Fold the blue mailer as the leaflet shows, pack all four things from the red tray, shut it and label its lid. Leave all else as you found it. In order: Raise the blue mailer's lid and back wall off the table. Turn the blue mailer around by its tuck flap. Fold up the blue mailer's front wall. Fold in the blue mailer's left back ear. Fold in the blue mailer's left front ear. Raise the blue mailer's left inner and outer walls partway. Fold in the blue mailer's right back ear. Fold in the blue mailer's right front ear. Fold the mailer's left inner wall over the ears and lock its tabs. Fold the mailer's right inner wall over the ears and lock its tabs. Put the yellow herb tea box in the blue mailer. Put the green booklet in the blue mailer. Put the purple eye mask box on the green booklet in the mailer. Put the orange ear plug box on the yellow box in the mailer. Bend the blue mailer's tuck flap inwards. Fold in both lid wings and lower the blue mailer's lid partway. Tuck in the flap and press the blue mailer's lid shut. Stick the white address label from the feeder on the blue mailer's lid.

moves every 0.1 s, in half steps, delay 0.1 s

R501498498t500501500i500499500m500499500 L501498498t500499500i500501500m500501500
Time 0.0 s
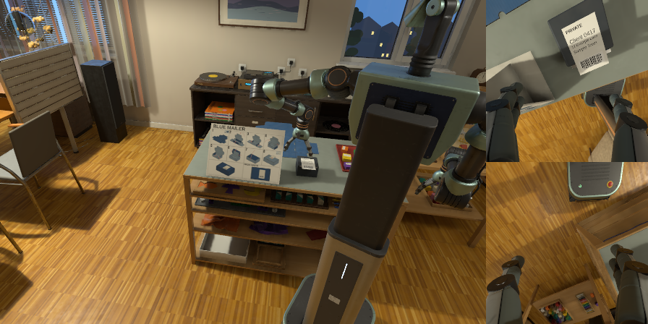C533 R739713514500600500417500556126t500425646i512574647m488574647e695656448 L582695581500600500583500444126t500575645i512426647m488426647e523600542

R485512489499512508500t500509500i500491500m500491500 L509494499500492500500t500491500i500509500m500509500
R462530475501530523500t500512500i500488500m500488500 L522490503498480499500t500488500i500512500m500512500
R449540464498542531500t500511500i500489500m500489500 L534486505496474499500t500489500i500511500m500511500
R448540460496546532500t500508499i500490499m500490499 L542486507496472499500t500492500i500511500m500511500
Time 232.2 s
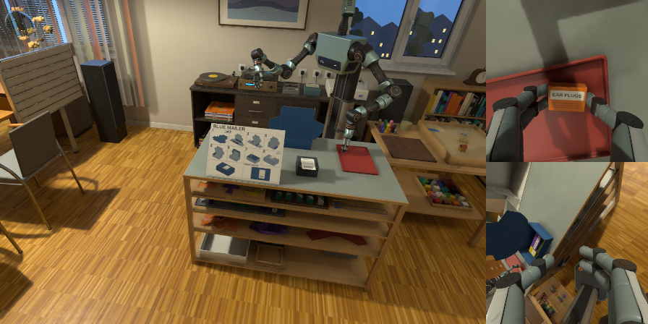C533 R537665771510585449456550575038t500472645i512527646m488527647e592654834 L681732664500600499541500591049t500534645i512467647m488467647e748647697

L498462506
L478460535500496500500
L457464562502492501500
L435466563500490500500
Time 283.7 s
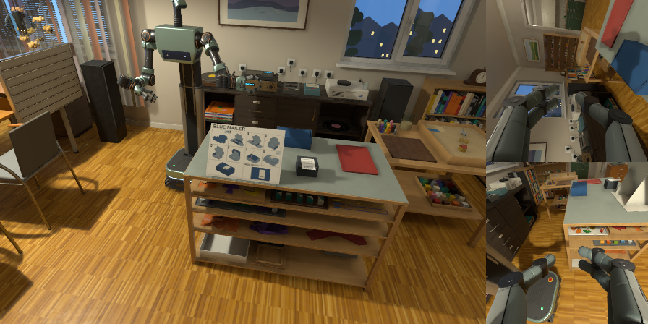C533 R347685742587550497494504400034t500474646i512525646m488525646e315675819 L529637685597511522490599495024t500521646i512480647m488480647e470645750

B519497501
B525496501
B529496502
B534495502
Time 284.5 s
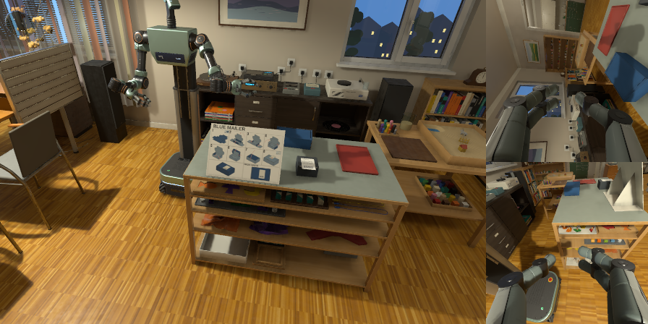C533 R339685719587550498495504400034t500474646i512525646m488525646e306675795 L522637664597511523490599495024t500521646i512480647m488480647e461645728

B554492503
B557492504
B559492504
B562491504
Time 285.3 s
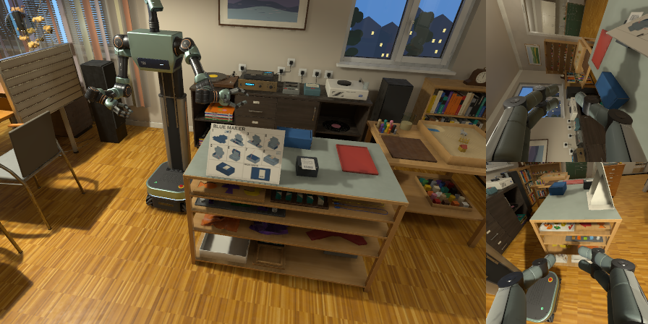C533 R321685668587550500498504400034t500474646i512525646m488525646e285675740 L505636617596511525490599494024t500521646i512480647m488480647e442645677

B566491504
B567490505
B567490505
B565491504
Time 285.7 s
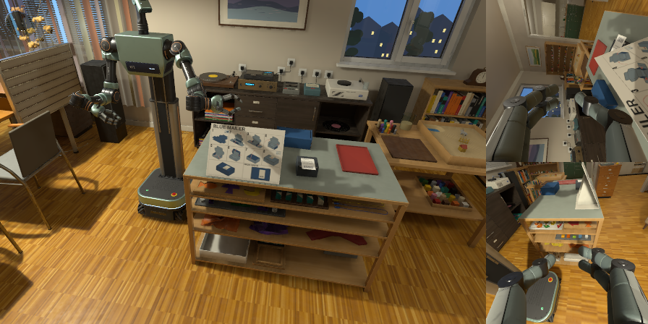C533 R313685643587550501499504400034t500474646i512525646m488525646e277675719 L498637594596511527490599494024t500521646i512480647m488480647e435645657

B564491504
B563490504
B561491504
B558492504
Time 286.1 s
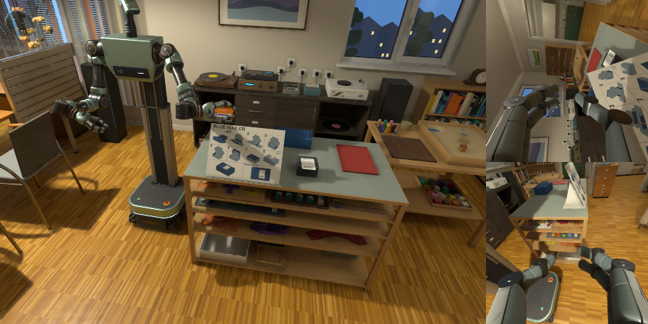C533 R305685616587550502500504400034t500474646i512525646m488525646e268675691 L490637570595511528491599494024t500521646i512480647m488480647e427645632

B557492504
B552492503
B549492503
B546493503
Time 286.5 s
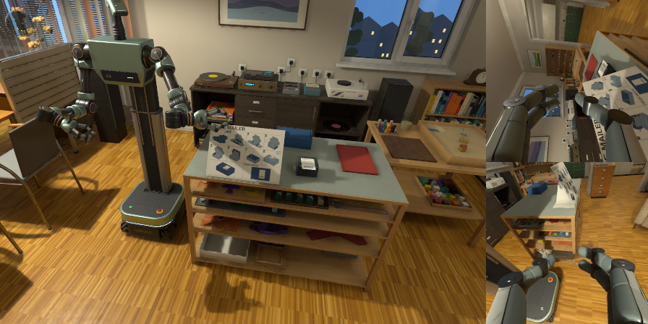C533 R298686592587550503501504400034t500474646i512525646m488525646e260675667 L483637548595511529491599494024t500521646i512480647m488480647e420645609

B543494503
B537495502
B533495502
B528496502
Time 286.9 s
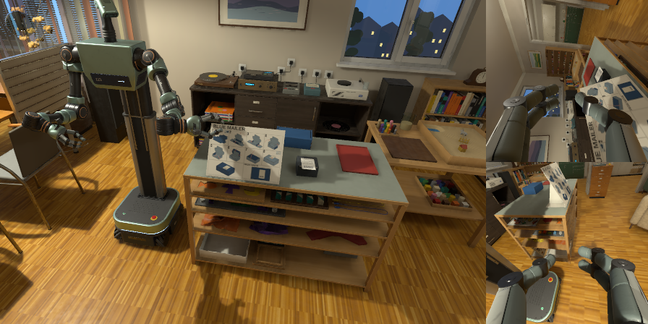C533 R292686574587550504502504400034t500474646i512525646m488525646e255675649 L478637531595511530491599494024t500521646i512480647m488480647e414645592

B524496502
B519497501
B513498501
B508499500
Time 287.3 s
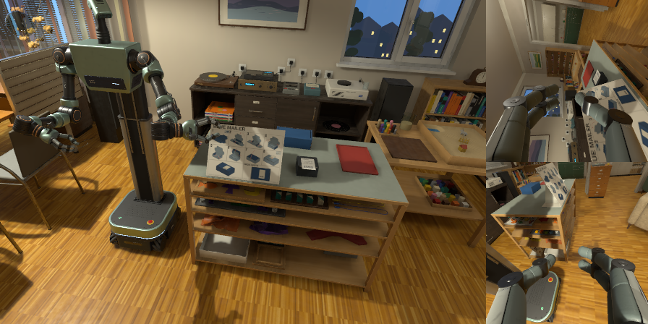C533 R290686564587550504503504400034t500474646i512525646m488525646e251675638 L476637522595511530491599494024t500521646i512480647m488480647e412645583

hold
B503500502
B507501506
B513501509
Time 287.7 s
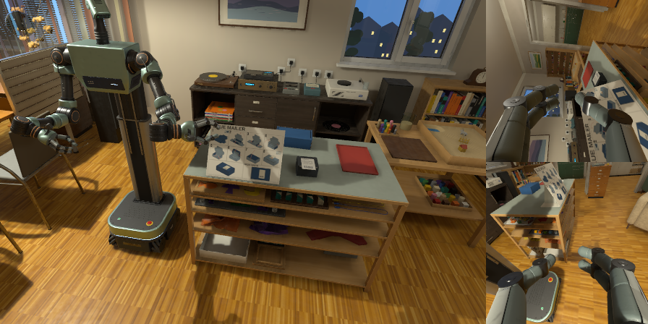C533 R290685562586550505503503400034t500474646i512525646m488525646e251675634 L476636521595511531491599494024t500521646i512480647m488480647e411645580

B518502512
B523503517
B528504521
B533504524
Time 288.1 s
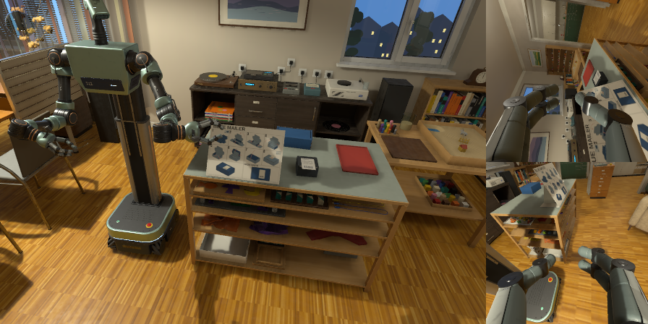C533 R292686553586550508507504400034t500474646i512525646m488525646e251674625 L480637519594511534491599494024t500521646i512480647m488480647e413645576

B537504526
B541505529
B545506533
B549507536
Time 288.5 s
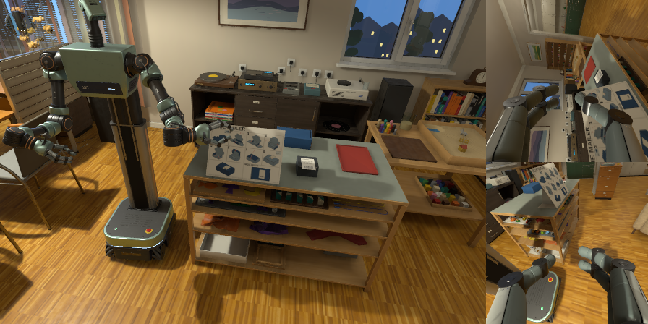C533 R301685536585550514515504401034t500474646i512525646m488525646e254675604 L491636516591511541491599493024t500521646i512480647m488480647e419645568

B553507539
B556508541
B558508542
B559509543
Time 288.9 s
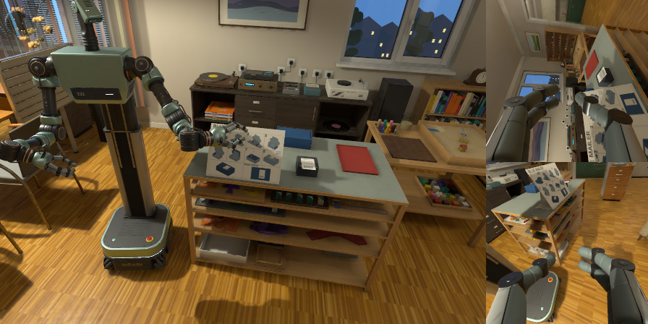C533 R315685511583550524526504403034t500474646i512525646m488525646e261675574 L506636514585511551492599492024t500521646i512480647m488480647e429645557

B562509546
B563509547
B565509547
B566510548
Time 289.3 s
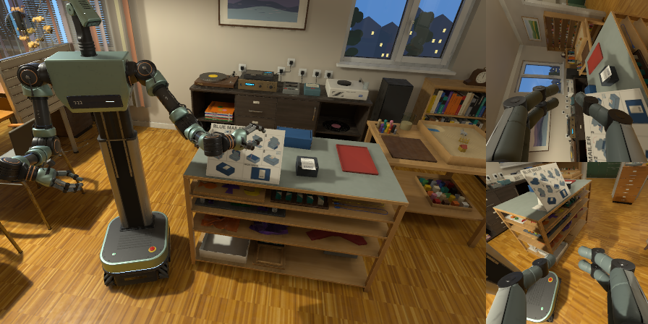C533 R336686485579550535539504408034t500474646i512525646m488525646e273675540 L525637514577511562493599491024t500521646i512480647m488480647e443645546

B568510549
B567510549
B567510549
B565510548
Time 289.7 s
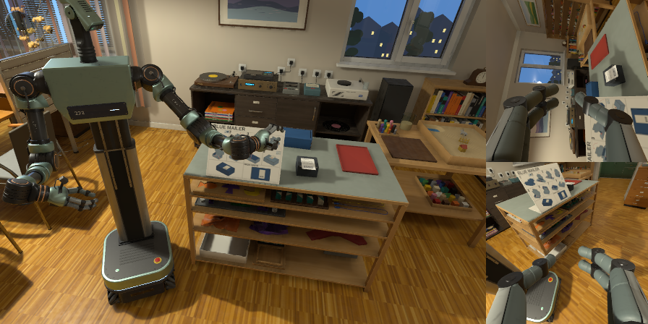C533 R365686457572550548553504416034t500474646i512525646m488525646e297675497 L547637516566511574495599490024t500521646i512480647m488480647e463645534

B563509546
B562509545
B560509544
B557508542
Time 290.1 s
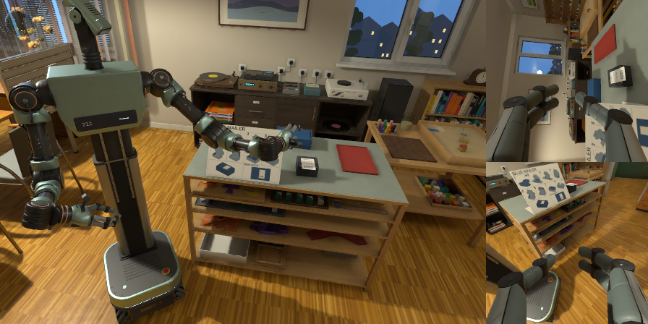C533 R391686440566550556564504423034t500474646i512525646m488525646e315675475 L563637521556511582496599490024t500521646i512480647m488480647e475645529

B554508540
B552507538
B549507536
B545506533
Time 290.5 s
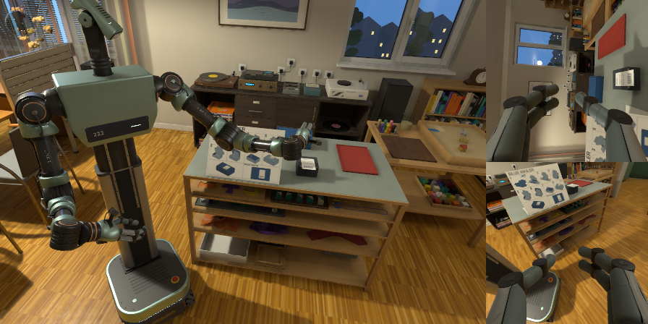C533 R417686426558550564572504431034t500474646i512525646m488525646e337675452 L578637527546511588498599489024t500521646i512480647m488480647e490645525

B540505529
B537504527
B532504523
B528503520
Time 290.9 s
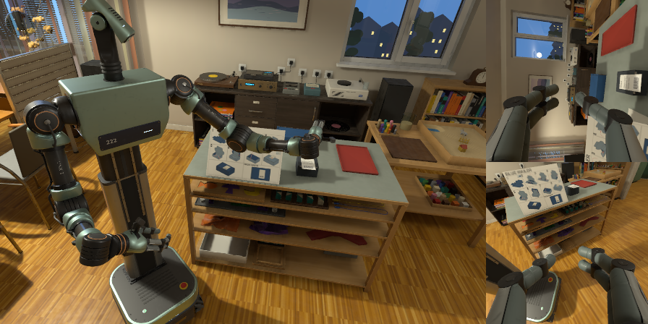C533 R440686417551550570579504439034t500474646i512525646m488525646e360675433 L591637534537511592499599489024t500521646i512480647m488480647e504645523

B522503516
B517502513
B512501509
B507500505
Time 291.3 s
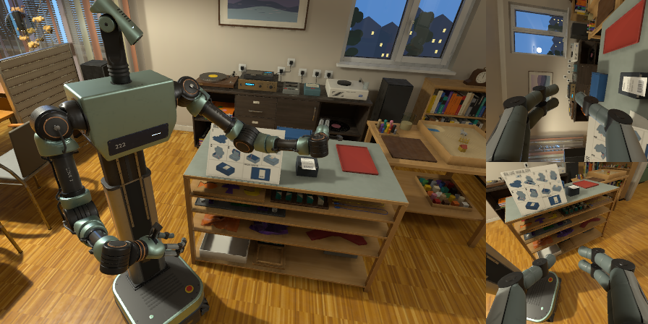C533 R451686413548550572582504442034t500474646i512525646m488525646e369675427 L596637537533511594499599489024t500521646i512480647m488480647e509645522

hold
hold
hold
hold
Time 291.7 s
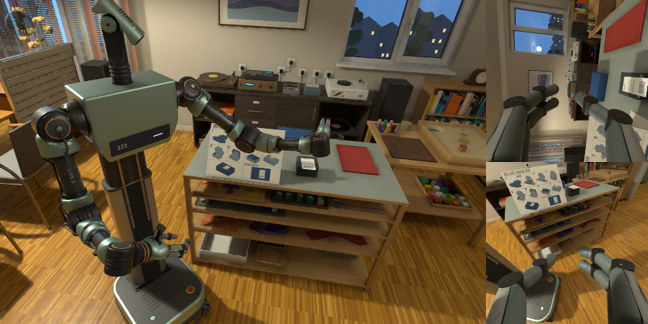C533 R452685413548550572582504443034t500474646i512525646m488525646e369675426 L596637538532511594499599489024t500521646i512480647m488480647e509645522

hold
hold
R498504499 L496502501
R496512501e501514498 L496510501e501512498
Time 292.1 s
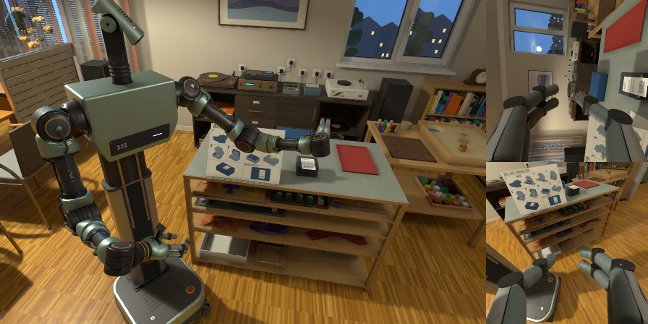C533 R452686413548550572582504443034t500474646i512525646m488525646e369675426 L596637538532511594499599489024t500521646i512480647m488480647e509645522

R495522503e501528498 L496520501e501526496
R497532501e503538499 L497532501e501536496
R498542499e503540499 L497540501e501540496
R498552499e500542500 L497552501e499544496
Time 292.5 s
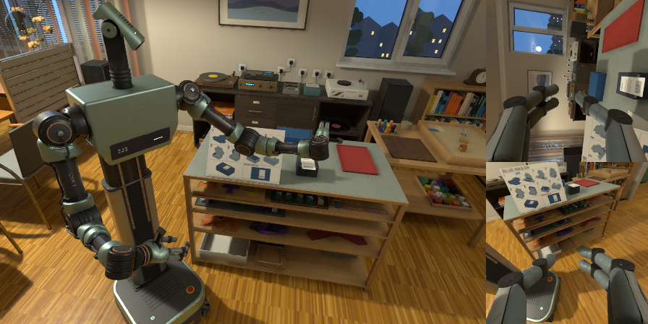C533 R452691413548550572582504443034t500474646i512525646m488525646e369680426 L596642538532511594499599489024t500521646i512480647m488480647e509650522

R498550499e500540500 L496548499e499542496
R497542501e503540499 L496540501e499540496
R497538501e503540499 L496536501e501540496
R496536501e503540499 L496534501e501540496
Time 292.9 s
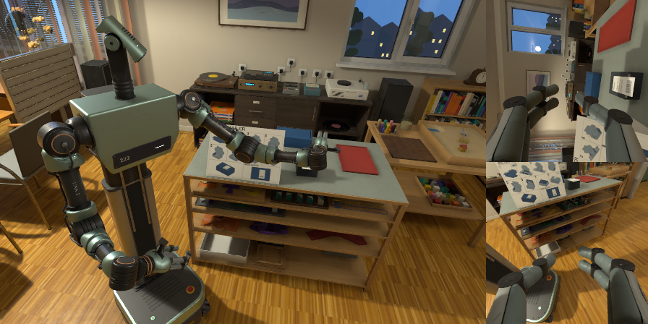C533 R452703413548550572582504443034t500474646i512525646m488525646e369691426 L596654538532511594499599489024t500521646i512480647m488480647e509662522

R498538499e501540498 L497536501e501540496
R498540499e503540499 L497538501e501540496
R498538499e503540499 L497538501e501540496
R497538501e503540499 L496538499e501540496
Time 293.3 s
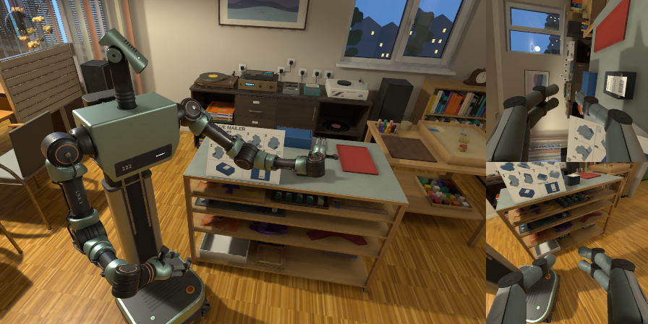C533 R452712413548550572582504443034t500474646i512525646m488525646e369700426 L596663538532511594499599489024t500521646i512480647m488480647e509671522

R497540501e503542499 L496538501e501540496
R497538501e503540499 L496536501e501540496
R498536499e501540498 L497536501e501538496
R498538499e501540498 L497538501e501540496
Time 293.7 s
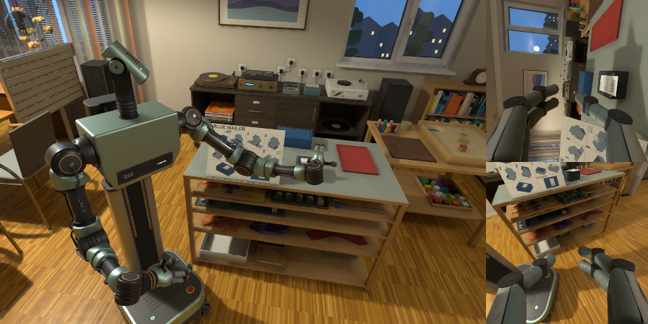C533 R452719413548550572582504443034t500474646i512525646m488525646e369707426 L596670538532511594499599489024t500521646i512480647m488480647e509678522

R496538499e501540498 L498536499e501540496
R496540501e501540498 L496538499e501540496
R497538501e503540499 L496536501e501540496
R497536501e503542499 L496534501e501540498
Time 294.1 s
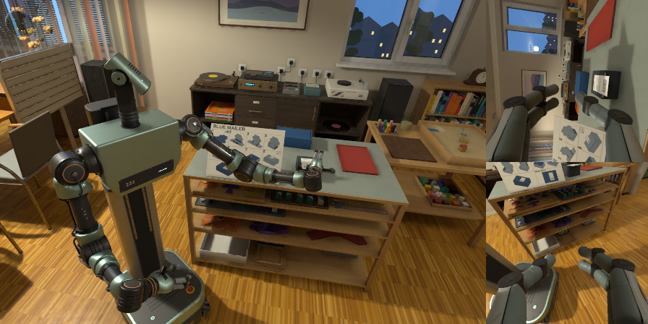C533 R452728413548550572582504443034t500474646i512525646m488525646e369716426 L596679538532511594499599489024t500521646i512480647m488480647e509686522

R498524499e504538495 L497524501e503536497
R498512499e503524497 L497512501e503520497
hold
R497500501
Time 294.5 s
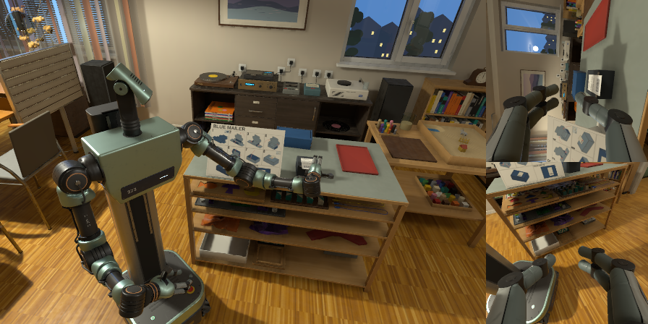C533 R452734413548550572582504443034t500474646i512525646m488525646e369723426 L596685538532511594499599489024t500521646i512480647m488480647e509694522

hold
hold
hold
L495526534500502500500
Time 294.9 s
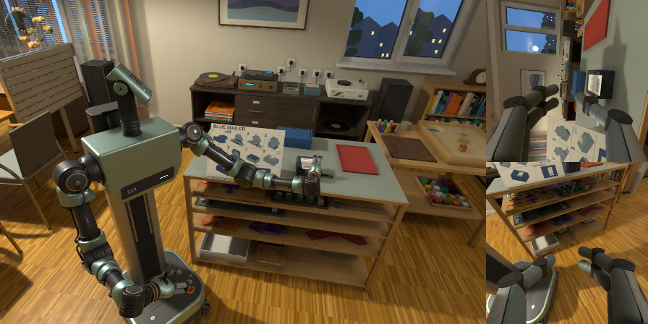C533 R452734413548550572582504443034t500474646i512525646m488525646e370723426 L596685538532511594499599489024t500521646i512480647m488480647e509694522

L494554572
L492564590500504500500
L492564588500504500500
L494564584500504500500
